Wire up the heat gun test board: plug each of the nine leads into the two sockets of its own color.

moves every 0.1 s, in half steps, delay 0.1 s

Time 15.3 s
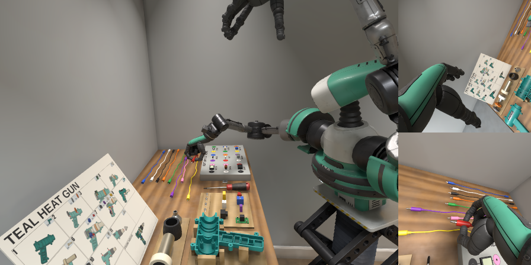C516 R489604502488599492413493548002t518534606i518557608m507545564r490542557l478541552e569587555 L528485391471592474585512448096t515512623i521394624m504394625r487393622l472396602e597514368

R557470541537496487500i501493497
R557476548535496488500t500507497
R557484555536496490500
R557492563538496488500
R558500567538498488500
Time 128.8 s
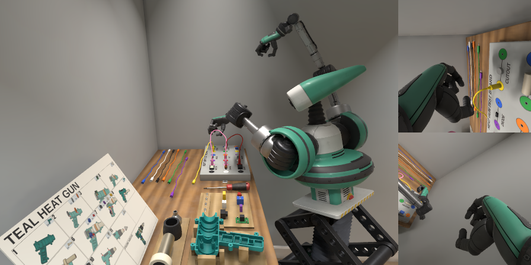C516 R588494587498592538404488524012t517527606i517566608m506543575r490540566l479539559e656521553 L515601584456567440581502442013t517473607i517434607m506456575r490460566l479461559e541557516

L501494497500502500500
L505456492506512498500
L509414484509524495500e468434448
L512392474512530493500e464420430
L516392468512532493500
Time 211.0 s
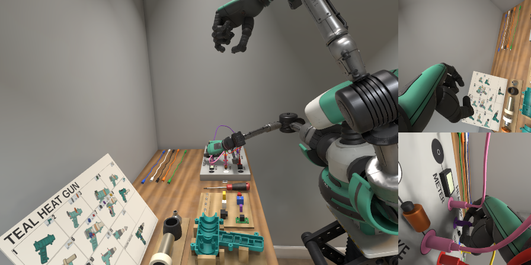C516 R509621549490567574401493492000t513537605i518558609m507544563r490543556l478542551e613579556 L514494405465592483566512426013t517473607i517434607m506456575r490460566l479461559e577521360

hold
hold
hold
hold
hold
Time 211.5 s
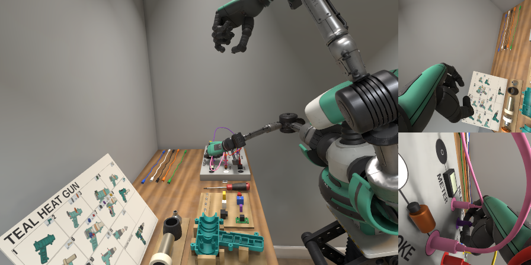C516 R510622549489567573401493492000t514537605i518558609m507544563r490543556l478542551e613580556 L514494405465592483566512426013t517473607i517434607m506456575r490460566l479461559e577521360

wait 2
R503522503
R501524501
R501526504
R501528504
hold
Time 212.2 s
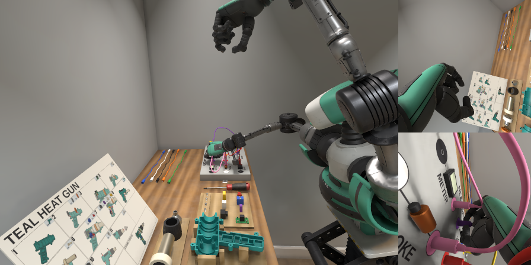C516 R510622549489567574401492492000t514537605i518558609m507544563r490543556l478542551e613580556 L514494405465592483566512426013t517473607i517434607m506456575r490460566l479461559e577521360

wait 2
R501520501
R500512500t507521486i506477482m500500501r500499501l501499501
R500506500t505508495i502491492m499499506r500499502l501497503
R500502500t504494501i500505498r500498505l501498507
R501494496t503491502i499509499m500500506r500498509l500499504
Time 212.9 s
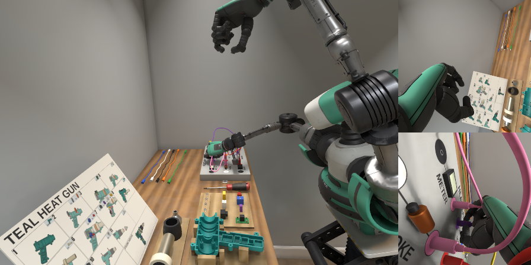C516 R510622549490568573400494492000t515536605i518559608m506543568r490542559l478539554e613580556 L514494405465592483566512426013t517473607i517434607m506456575r490460566l479461559e577521360

R500484492t503490503i499509500m500500504r500499508l500500503
R500460486t501495501i499505500r500500507l500500502
R501434484i500501500m500500504
R503408486i500499500r499500500l501500502
R501402490r500500498e494476497
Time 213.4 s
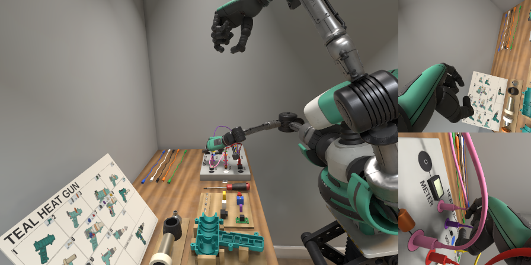C516 R510610546490567574400494492013t518527607i517567608m506543574r490540568l478539559e612577556 L514494405465592483566512426013t517473607i517434607m506456575r490460566l479461559e577521360

R500432494e494480497
Re499488499 Le500502503
hold
hold
hold
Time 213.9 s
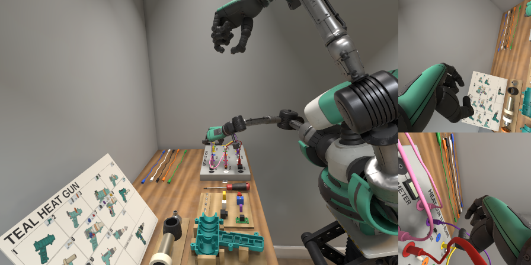C516 R510601545491567574400494492013t518527607i517566608m506543574r490540566l479539559e612575555 L513494405465592483566512426013t517473607i517434607m506456575r490460566l479461559e577521360

hold
R491466492486502497500t499495500i499506500
R479436485470504496500t498489500i499511500
R467424476462504493500t497485507i498515507
R463438472462504493500t498485513i498517515
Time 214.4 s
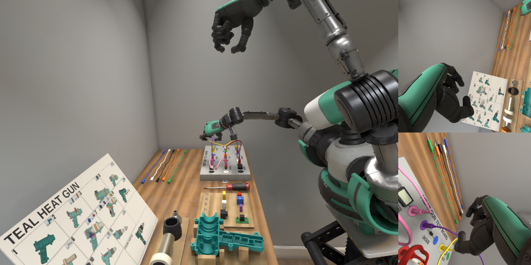C516 R506592542494578562400496496028t516517609i516577610m506544575r490540566l479539559e607570554 L514494405465592483566512426013t517473607i517434607m506456575r490460566l479461559e577521360

R459448468462504493500t499487515i499514516
R456458468462506496500t501491510i500507509
R453470465462506496500t501497504
R450480462462506496500t501499501e455472472
R449488461462506496500
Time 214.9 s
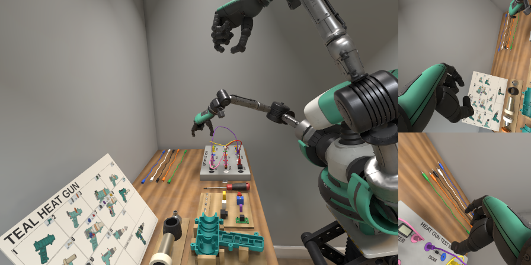C516 R495583532501595532400501501048t516504624i515591626m506544575r490540566l479539559e594561547 L514494405465592483566512426013t517473607i517434607m506456575r490460566l479461559e577521360

R447496462463506497500t499499500
R447508462462508499500
R447518462462508499500
R450528462462508499500
R452536464465508499500
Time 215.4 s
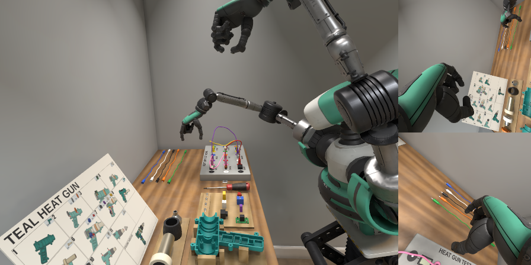C516 R482586520505600498400505506049t515503624i515591626m506544575r490540566l479539559e583561540 L514494405465592483566512426013t517473607i517434607m506456575r490460566l479461559e577521360

R453548465463508500500
R455558466463508500500
R459572471463510500500e479534493
R463584475463510500500e486540497
R470596479463510500500e492552503
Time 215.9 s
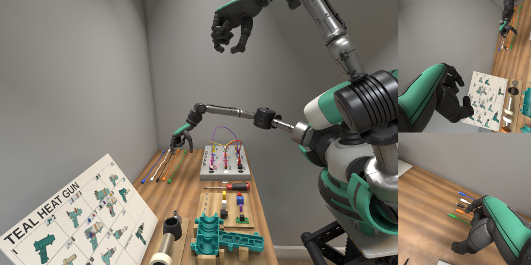C516 R471600512505595469401509511049t515503624i515591626m506544575r490540566l479539559e576567538 L513494405465592483566512426013t517473607i517434607m506456575r490460566l479461559e577521360

R477598483466510500500e493554504
R487566493479506502500
hold
R501500499
hold
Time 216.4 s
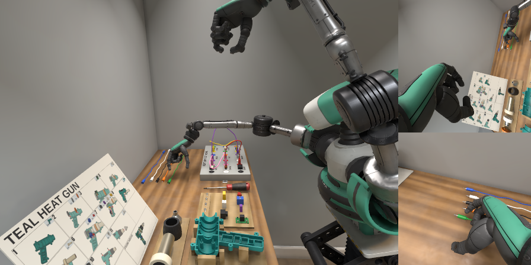C516 R467615508503587451402511514049t515503624i515591626m506544575r490540566l479539559e575577538 L513494405465592483566512426013t517473607i517434607m506456575r490460566l479461559e577521360

hold
hold
R489526500
R480548500
R477562497
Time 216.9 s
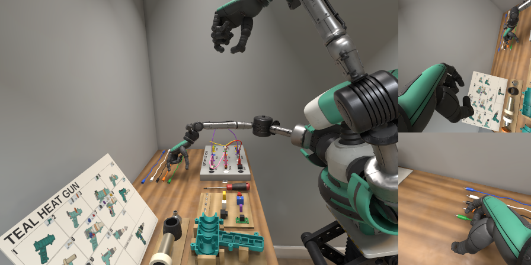C516 R465620508503587452402511514049t515503624i515591626m506544575r490540566l479539559e573579536 L514494405465592483566512426013t517473607i517434607m506456575r490460566l479461559e577521360

R480554500
R489546500
R499532501
R510516499
R520506497
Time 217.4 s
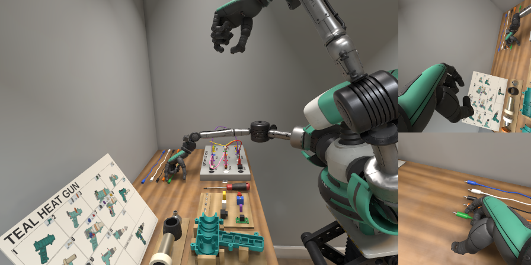C516 R463630508503587451402511514049t515503624i515591626m506544575r490540566l479539559e571583534 L513494405465592483566512426013t517473607i517434607m506456575r490460566l479461559e577521360

R525504497
R527504498e524492521
R527504496i499497500e519490518
R525504494i499496500
R518504498
